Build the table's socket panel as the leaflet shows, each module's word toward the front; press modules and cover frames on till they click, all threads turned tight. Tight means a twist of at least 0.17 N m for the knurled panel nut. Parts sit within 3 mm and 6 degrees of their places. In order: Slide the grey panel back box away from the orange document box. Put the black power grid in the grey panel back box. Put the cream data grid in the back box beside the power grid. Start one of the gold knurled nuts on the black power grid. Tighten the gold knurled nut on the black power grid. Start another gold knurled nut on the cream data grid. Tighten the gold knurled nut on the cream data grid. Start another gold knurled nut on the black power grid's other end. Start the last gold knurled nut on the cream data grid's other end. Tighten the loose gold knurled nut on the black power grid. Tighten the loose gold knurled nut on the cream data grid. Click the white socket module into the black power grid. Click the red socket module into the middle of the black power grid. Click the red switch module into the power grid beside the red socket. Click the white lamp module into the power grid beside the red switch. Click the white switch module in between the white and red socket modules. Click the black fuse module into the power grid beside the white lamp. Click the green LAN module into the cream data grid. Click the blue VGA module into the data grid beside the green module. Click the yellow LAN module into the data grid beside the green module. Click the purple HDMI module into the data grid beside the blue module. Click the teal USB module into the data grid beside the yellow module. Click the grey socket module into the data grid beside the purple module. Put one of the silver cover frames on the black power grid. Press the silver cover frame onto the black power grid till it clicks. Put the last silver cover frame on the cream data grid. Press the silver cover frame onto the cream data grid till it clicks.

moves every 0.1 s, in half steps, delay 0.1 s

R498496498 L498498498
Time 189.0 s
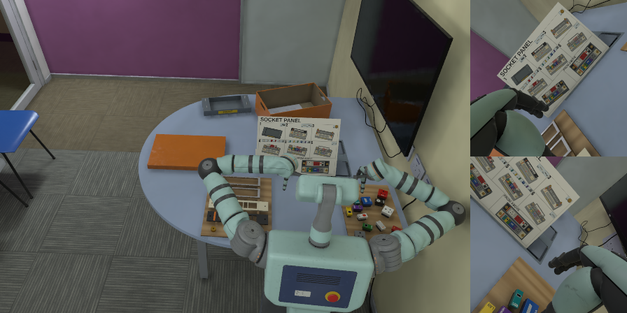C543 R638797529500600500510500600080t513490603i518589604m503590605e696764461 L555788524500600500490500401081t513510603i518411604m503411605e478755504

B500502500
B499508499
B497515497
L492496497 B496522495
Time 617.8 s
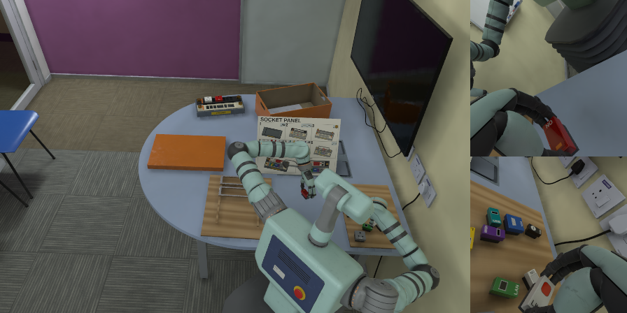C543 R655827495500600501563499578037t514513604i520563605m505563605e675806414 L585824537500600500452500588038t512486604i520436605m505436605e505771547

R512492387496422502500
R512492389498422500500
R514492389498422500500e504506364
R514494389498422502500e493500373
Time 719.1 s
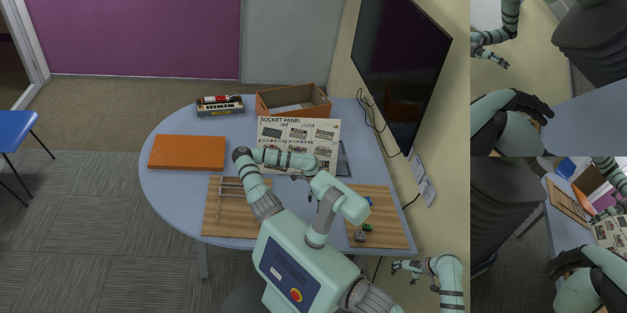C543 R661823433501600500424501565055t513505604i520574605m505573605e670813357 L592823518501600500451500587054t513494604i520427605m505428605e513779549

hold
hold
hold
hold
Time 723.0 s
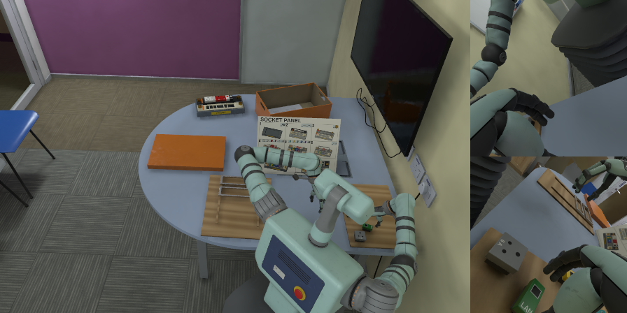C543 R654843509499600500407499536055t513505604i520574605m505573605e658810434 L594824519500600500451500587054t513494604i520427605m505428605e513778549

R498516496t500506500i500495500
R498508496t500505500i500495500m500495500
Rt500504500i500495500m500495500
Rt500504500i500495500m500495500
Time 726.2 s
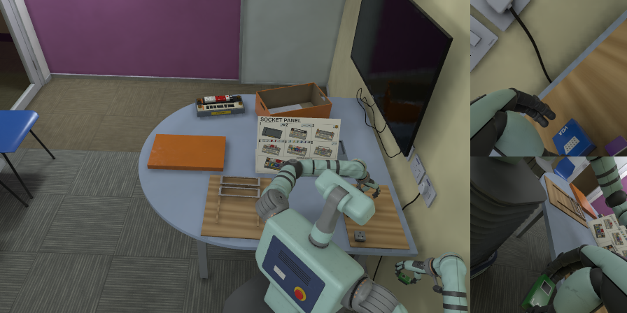C543 R664824432500600500425500566037t513515604i519565605m505565605e670813356 L662839547500600500400500494048t513491604i520431605m505430606e566794545

hold
R498498500t502537486
R498498502
R496498502
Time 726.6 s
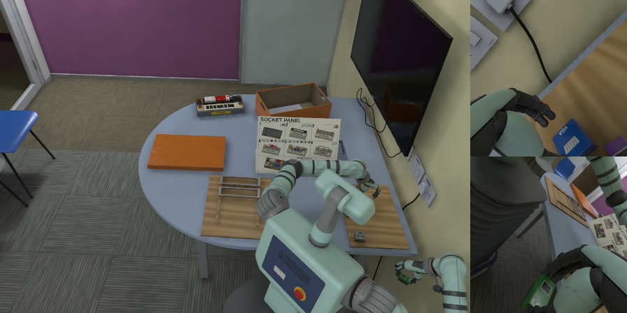C543 R664824433500600500425500566037t512515604i519565605m505565605e670813356 L662839547500600500400500494048t513491604i520431605m505430606e566794545

hold
hold
hold
L500508498
L502522498
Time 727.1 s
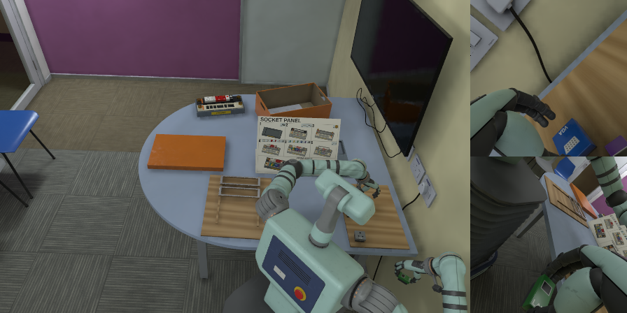C543 R663824433500600500425500566037t511515604i519565605m505565605e670813357 L662839547500600500400500494048t513491604i520431605m505430606e566794545

L500524500
L498522500
L498520498
L498516498
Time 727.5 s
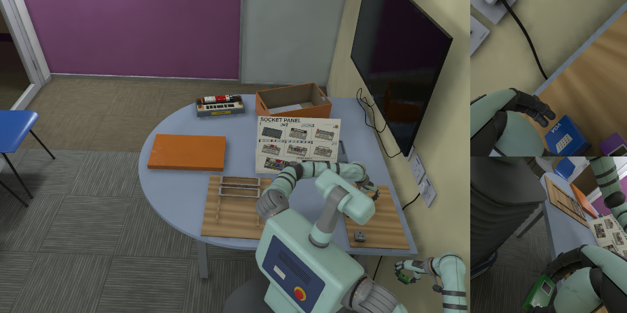C543 R663824433500600500425500566037t511515604i519565605m505565605e670813357 L663844547500600500400500494048t513491604i520431605m505430606e566797544

L498508500
hold
hold
Lt500497500i500503500m500503500
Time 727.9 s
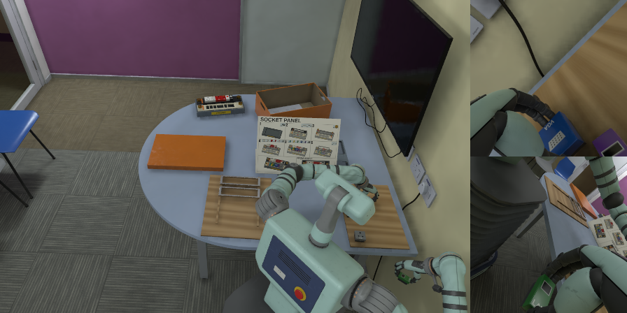C543 R663824433500600500425500566037t511515604i519565605m505565605e670813357 L663847547500600500400500494048t513491604i520431605m505430606e567798543

Lt500495500i500505500m500506500
Lt500495500i500505500
Lt500495500i500505500m500506500
Lt500493500i499503500m500504499
Rt505537486 Lt501478495i499510498m500510496
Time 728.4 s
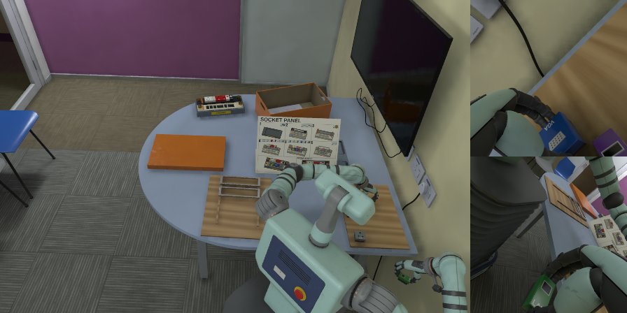C543 R663824433500600500425500566037t511515604i519565605m505565605e670813357 L663847547500600500400500494041t513488605i520435606m505435606e567798543

Lt503465489i498516496m500516494
Lt504463487i498518496m500518494
Lt504462486i498520495m499520493
hold
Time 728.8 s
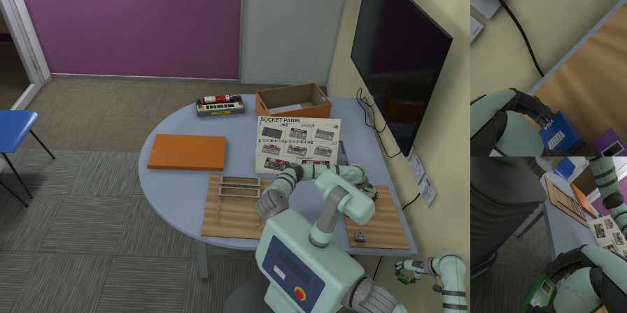C543 R663824433500600500425500566037t512515604i519565605m505565605e670813357 L663847547500600500400500494038t513486604i520436605m506435605e567798543

hold
hold
hold
R497478506 L498476498
R498458518 L498454498
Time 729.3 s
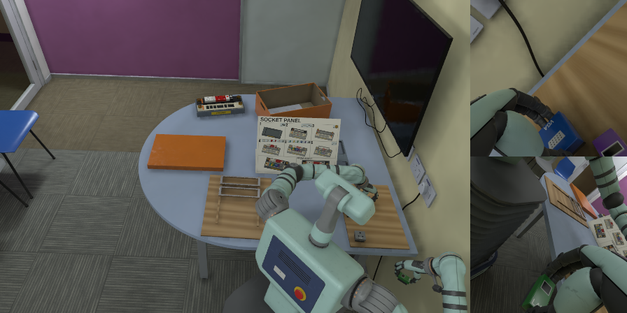C543 R663824433500600500425500566037t512515604i519565605m505565605e670813357 L663847547500600500400500494038t513486605i520436605m505436605e567798543

R497456546500498500500 L496434500
R496464576e533488588 L490424497498504500500
R496478594500496500500e525498605 L475434491498512500500
R497490604e517502610 L455452483500520500500
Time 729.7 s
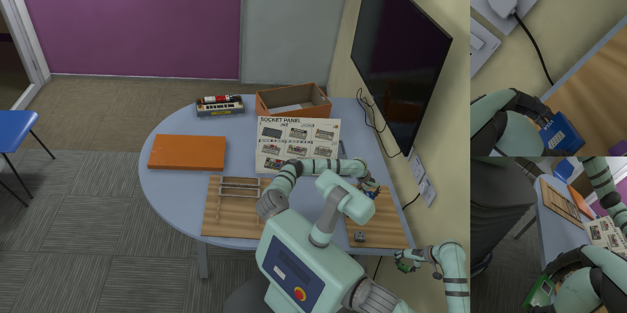C543 R663815445500600499424500565037t512515604i519565605m505565605e678808373 L662833546500600500400500496038t513486605i520436605m505436605e564791546

R497494606502496498500e507504611 L432470473500530500500
R495496606 L415484463498538500500
R495496606502498498500 L406488460498542502500
R495496606502496500500 L404490460500546502500
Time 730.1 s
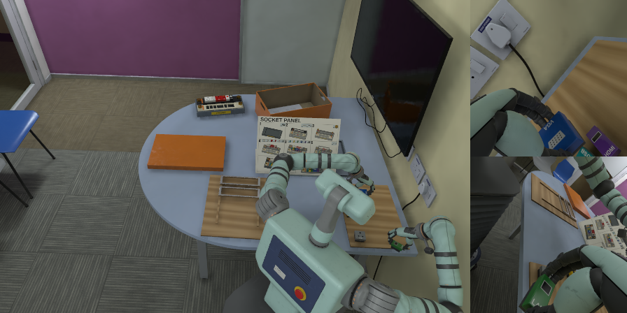C543 R663815466500600499422500562037t512515604i519565605m505565605e679807391 L649828541501600500401501516038t513486605i520436605m505436605e553789550

R495498604 L404492460498546502500
R497498604502498498500e469488603 L404492460498546502500
R498498600502496498500e461484601 L406492458498546502500
R496498594 L406492458498546502500t502463486
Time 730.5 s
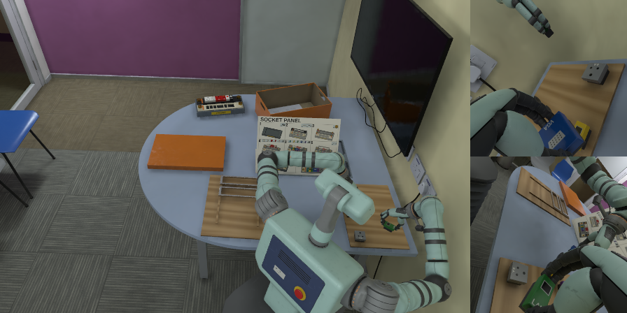C543 R663815489499600499420500560037t512515604i519565605m505565605e675803414 L629826533501600501412500548038t513486605i520436605m505436605e536788552

R496498574 L406490458498544502500
R497498550504498496500 L406490458498544502500
R500498524 L414492461498542502500
L425492466500536502500
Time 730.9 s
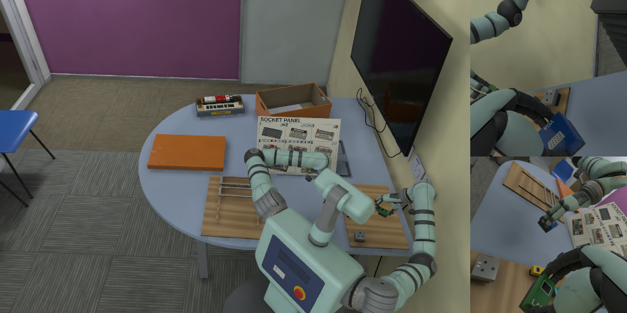C543 R662815506500600499419500558037t512515604i519565605m505565605e668798430 L608824524501600500433500574038t512486605i520436605m505436605e522784551

L443494472500528502500
L460496480498520502500
L479496490498510502500
R498496498
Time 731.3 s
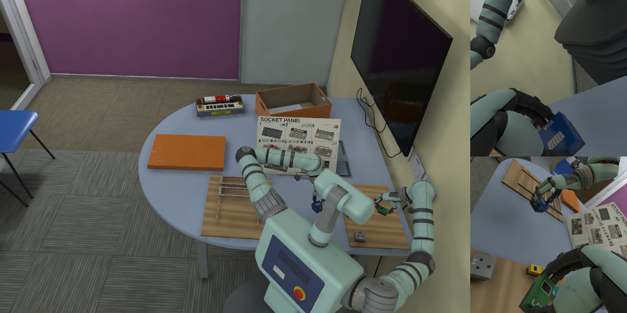C543 R663815507500600500419500558037t512515604i519565605m505565605e668798430 L595823519501600500451500587038t512486605i520436605m505436605e513779549

L498498498
hold
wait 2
R500496496 L500496496
R501496494 L501496494
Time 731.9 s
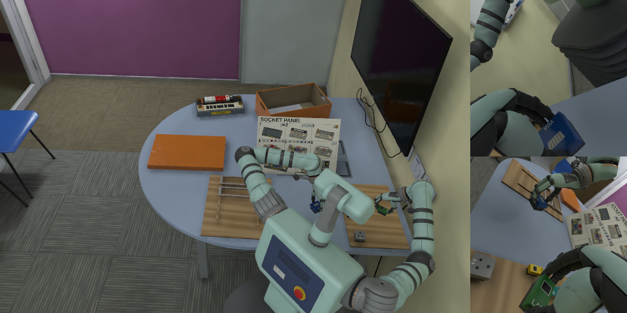C543 R662815507500600500419500558037t512515604i519565605m505565605e668798430 L594824519500600500451500587038t512486605i520436605m505436605e513779549

hold
hold
hold
B499501500
B495503499
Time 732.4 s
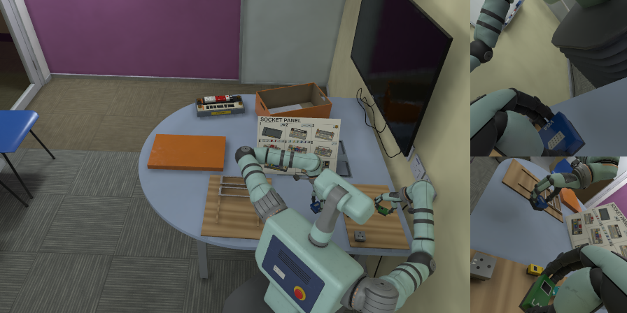C543 R663815507500600500419500558037t512515604i519565605m505565605e668798430 L594824518500600500451500587038t512486605i520436605m505436605e513779550

B490507497
B484511496
L494496497 B479515495
B474518493
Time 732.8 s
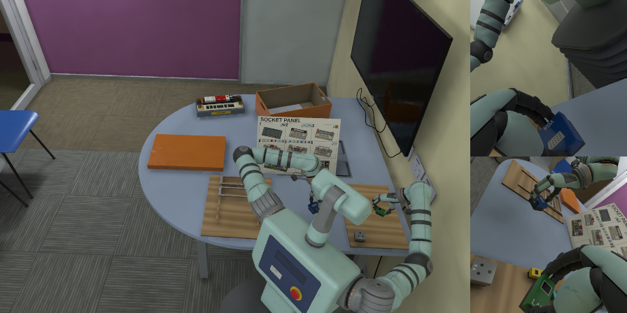C543 R659815506500600500419500559037t512515604i519565605m505565605e663798429 L591824517500600500452500588038t512486605i520436605m505436605e509779549

B470521492
B466524491
B461528490
B457531489
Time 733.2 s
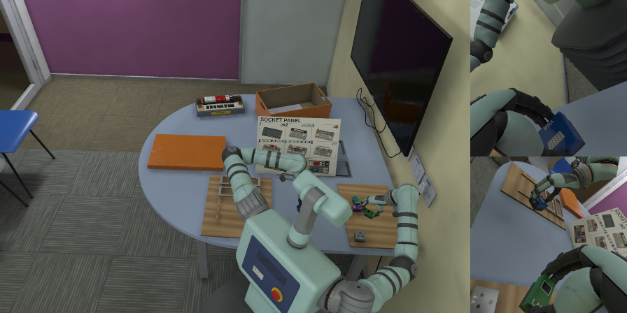C543 R643815502500600500421500561037t512515604i519565605m505565605e642798424 L575824515500600500454500589038t512486605i520436605m505436605e492779550

Lt504463486m500519494 B454533488
B451535487
B448537486
B445538486
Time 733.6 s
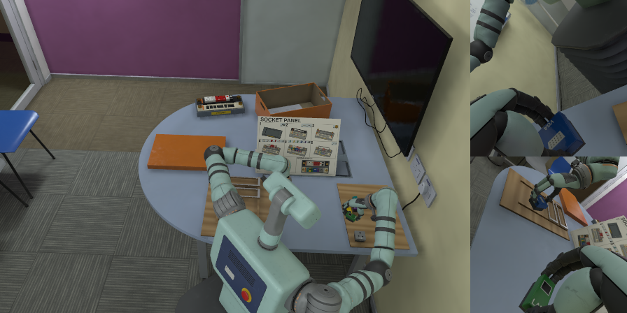C543 R623815498500600500423500564037t512515604i519565605m505565605e623798420 L556824513500600500457500590038t512486605i520436605m505435605e477779550

B443540486
B443541485
B442542485
B441542485
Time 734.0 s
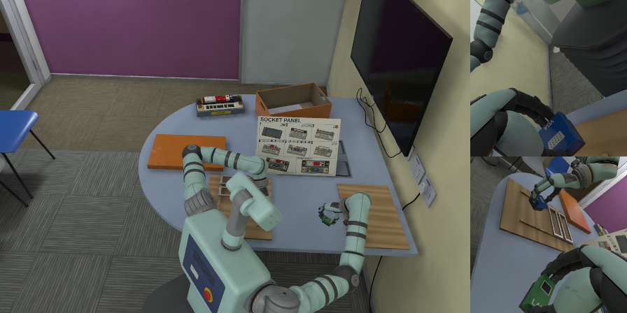C543 R593815492500600500426500567037t512515604i519565605m505565605e585798415 L526823511500600500462500592038t512486605i520436605m505435605e446779552

B441542485
B442541485
B443540485
B445540485
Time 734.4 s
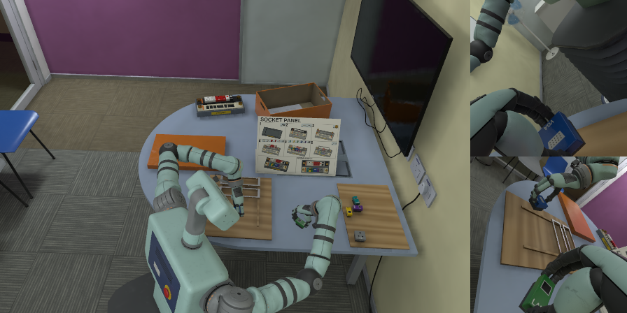C543 R564815489501600500429500571037t512515604i519565605m505565605e554798412 L499824511500600500466500594038t512486605i520436605m505435605e421780556

B447538486
B449536487
B452534488
Lt505463486 B455532488
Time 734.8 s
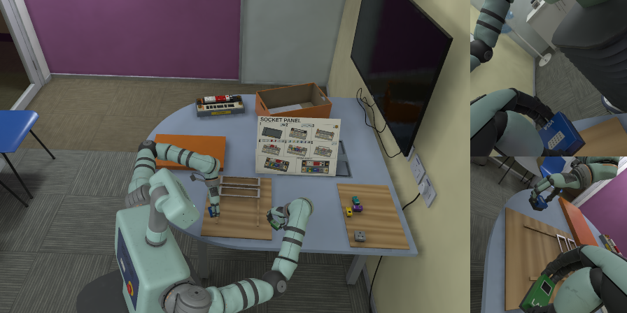C543 R539815487500600500432500574037t512515604i519565605m505565605e526798410 L475824512500600500470500595038t512486605i520436605m505435605e400780560

B459529489
Rt503537486m500482495 B464526491
B468523492
B472520493
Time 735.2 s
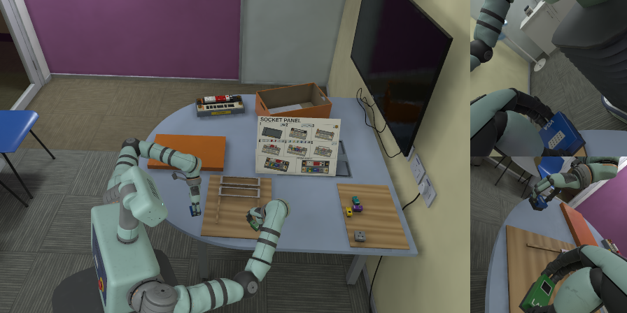C543 R520815486501600500435500576037t512515604i520565605m505565605e505798410 L456824513500600500473500596038t513486605i520436605m505436605e384780563

B477516494
B482512495
B487509496
B492506498
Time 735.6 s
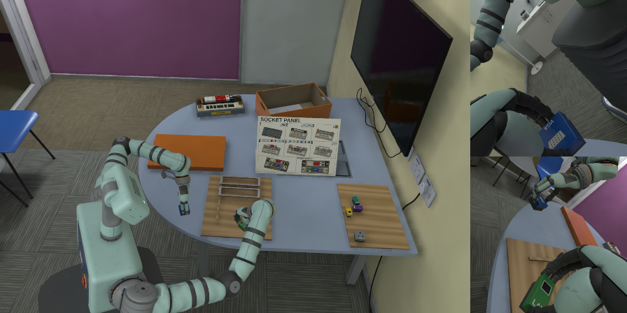C543 R510815486501600500436500577037t511515604i520565605m506565605e497798410 L447824514500600500475501597038t513486605i520436605m505436605e377780564

hold
B499504499
B499509498
B497515497
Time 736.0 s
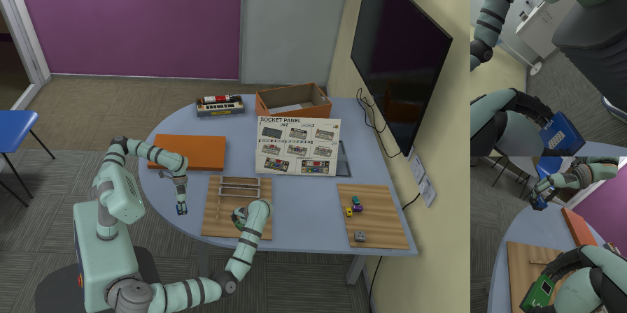C543 R508815486500600500436500577037t511515604i520565605m506565605e494798410 L445824514500600500475500597038t513486605i520436605m505436605e375780566

B495521496
Rt505537485m499481494 B493528494
B492533493
B491538492
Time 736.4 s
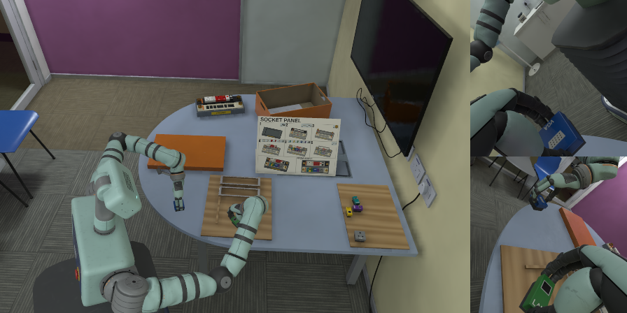C543 R503815491500600500437500578037t512515604i520565605m506565605e488798416 L441823521500600500477500597038t513486605i520436605m505436605e371779573

B490543491
B489548490
B488552489
B487556488
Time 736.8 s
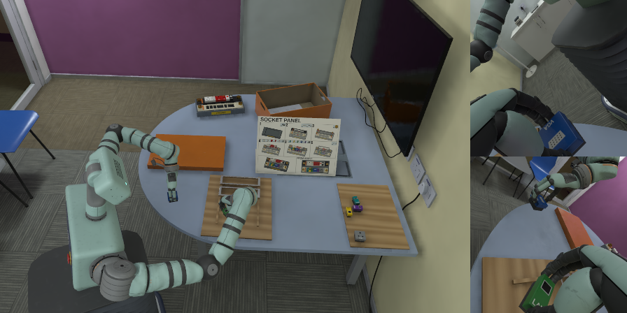C543 R492815505500600500440500580037t512515604i520565605m505565605e472798433 L430824536500600500480500598038t513486605i520436605m505436605e361779593

B486560488
B485563487
B485565486
B485567486
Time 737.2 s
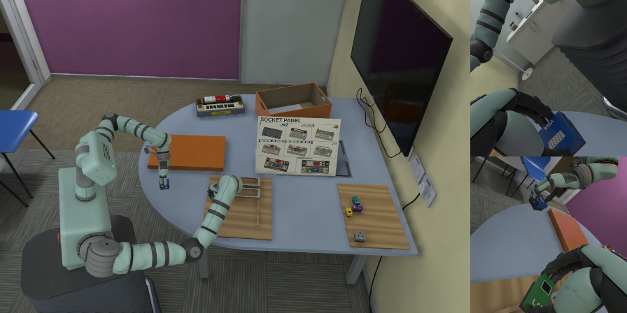C543 R480815521500600500443500582037t512515604i520565605m505565605e460798446 L420824554500600500483500599038t513486605i520436605m505436605e354779610

B484569486
B484570486
B484571486
B484570485
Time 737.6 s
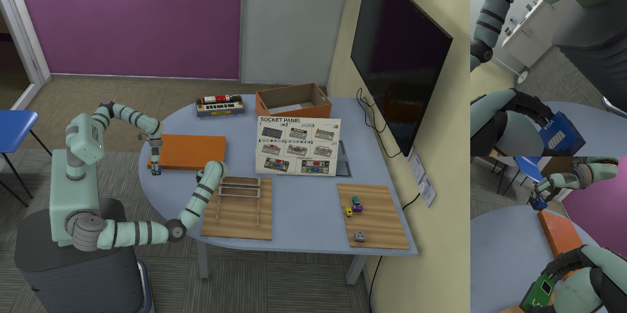C543 R466815541500600500446500584037t512515604i520565605m505565605e442798468 L407824577500600500487500599038t513486605i520436605m505436605e343779636

B484570485
B484569486
B484567486
Rt506537486 B485565486
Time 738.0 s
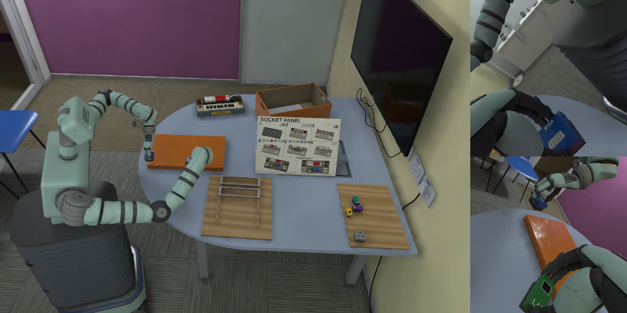C543 R452815563500600500450500587037t512515604i520565605m505565605e425798490 L395824601500600500492500600038t513486605i520436605m505436605e334780663

B486563487
B486560488
B487557488
B488553489
